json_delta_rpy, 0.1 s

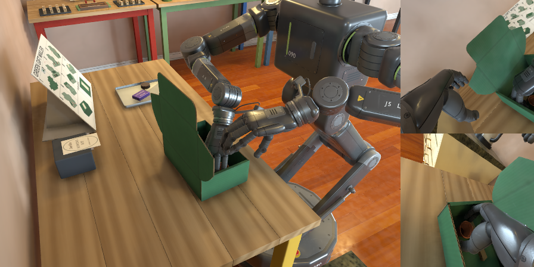R 417 105 819, 0 0 -100, 64 77 0, 56, tips 15 11 124, 24 82 126, 6 82 125, -10 40 66, -22 39 60. L 452 248 1010, 37 -14 -92, -86 31 -40, 73, tips 15 -3 124, 21 -91 126, 4 -91 125, -13 -91 122, -27 -92 108. Base. Camera 783 714 1463, -35 -73 -59, -90 43 -1

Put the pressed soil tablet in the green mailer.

{"right": {"position": {"x": 0.2, "y": 0.1, "z": 17.1}}}
